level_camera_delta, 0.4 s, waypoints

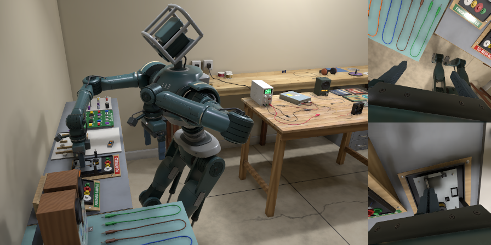R -450 711 1113, 0 100 0, -26 0 97, 3. L -105 523 923, 0 100 0, -49 0 87, 110. Base. Camera 755, 0 41 91, 100 0 0

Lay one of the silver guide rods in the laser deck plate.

R500500500500500502512 L500500500500500500500 B500500500
